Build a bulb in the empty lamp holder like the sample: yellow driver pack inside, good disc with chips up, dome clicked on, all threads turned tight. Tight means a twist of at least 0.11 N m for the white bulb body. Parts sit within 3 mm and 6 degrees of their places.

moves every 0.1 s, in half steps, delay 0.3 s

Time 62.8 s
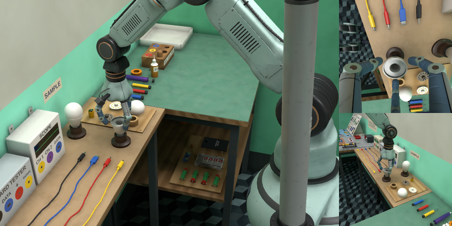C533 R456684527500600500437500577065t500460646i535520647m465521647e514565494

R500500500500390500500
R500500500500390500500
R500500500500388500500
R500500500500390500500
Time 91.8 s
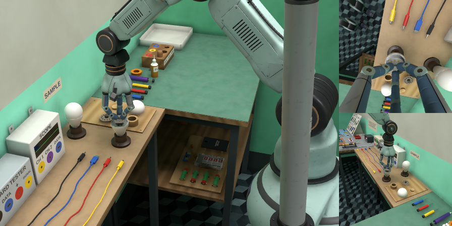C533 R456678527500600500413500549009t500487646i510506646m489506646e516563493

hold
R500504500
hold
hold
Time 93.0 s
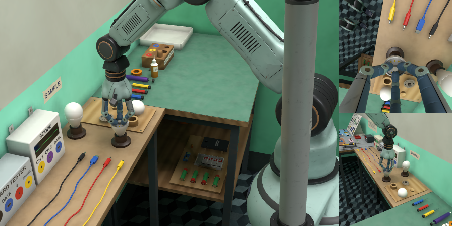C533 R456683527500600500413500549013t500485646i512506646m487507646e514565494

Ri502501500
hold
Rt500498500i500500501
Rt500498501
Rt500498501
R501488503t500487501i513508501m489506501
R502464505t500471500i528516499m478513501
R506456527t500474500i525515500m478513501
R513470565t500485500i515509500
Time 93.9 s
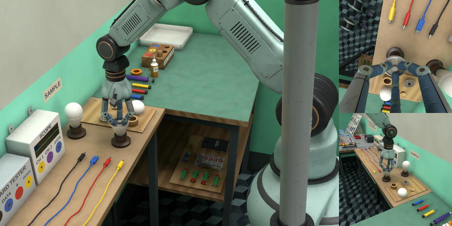C533 R456683527500600500413500549018t500482646i514508646m485509646e514565494

R521490592i505503500
R521498601
R523500602
R523500602
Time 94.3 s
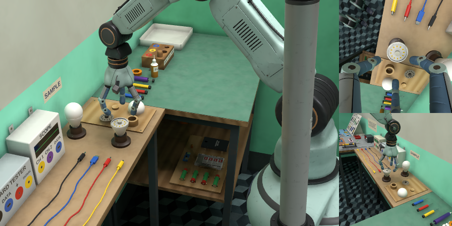C533 R458676536500600500413500549072t500455647i538522647m463521647e517563496

R523506597
R521518597
R516534574
R508546541
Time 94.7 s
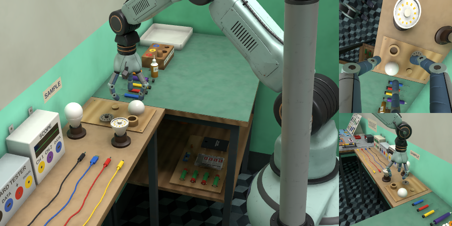C533 R462676558500600500413500549073t500455647i539522647m462522647e519569506

R504540517
R500520504
hold
hold
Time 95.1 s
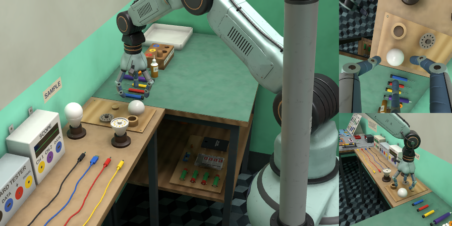C533 R465684571500600500413500549073t500455647i539522647m462522647e518579515

hold
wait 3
R501518498
R501536498
R501546498
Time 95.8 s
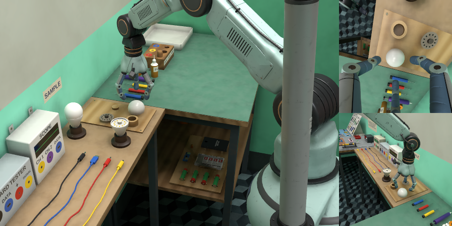C533 R465685572500600500413500549073t500455647i539522647m462522647e518580516

R500544500
R500536500
R500526500
R500512500
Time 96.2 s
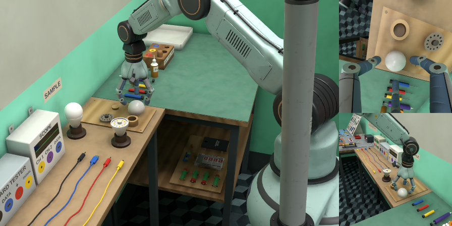C533 R466691571500600500413500549073t500455647i539522647m462522647e517583517

hold
hold
hold
Rt500512500i490494500m511494500
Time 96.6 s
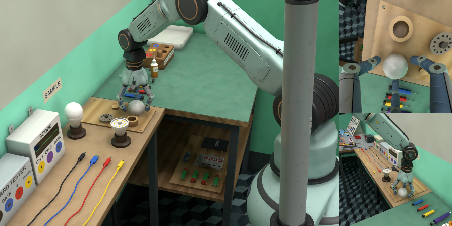C533 R466697571500600500413500549073t500455647i539522647m462522647e515586518

hold
Rt500513500i489494500m511494500
Rt500514500i489494500m511493500
Rt500504499i496498499m504497499
R500502500t500508497i490493496m511493496
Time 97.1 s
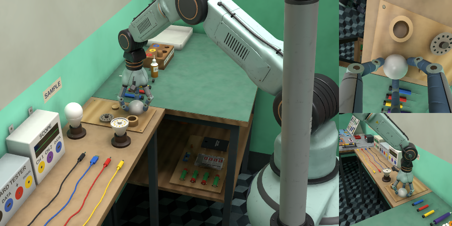C533 R466697571500600500413500549055t500465647i531518647m470518647e516586518

Rt500512494i483489492m517489491
Rt500514494i482489492m518489491
R500486500m517490493
R500458500
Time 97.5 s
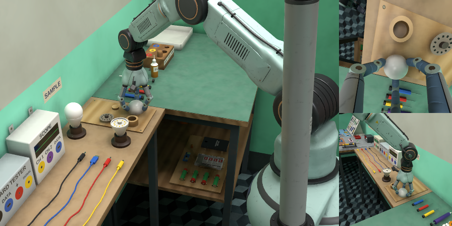C533 R466697571500600500413500549052t500467647i530517647m471517647e516586518

R497432492i483491494
R496416479
R491420457
R485438430
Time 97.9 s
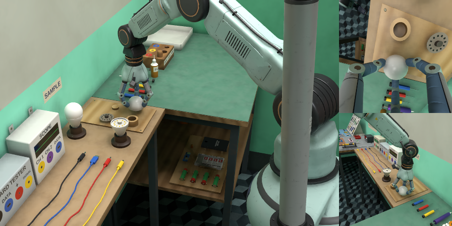C533 R466691571500600500413500549050t500467646i529517646m472516646e516584518

R478462410
R477482398
R476494391
R476500391
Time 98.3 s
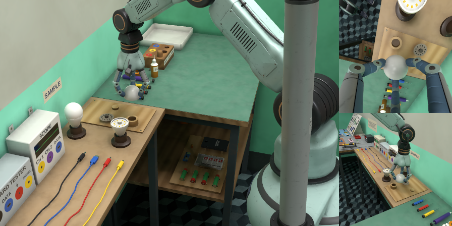C533 R463676560499600501413499549050t500467646i529517646m472516646e519572509

R478500401
R481500418
R488500447
R495500476
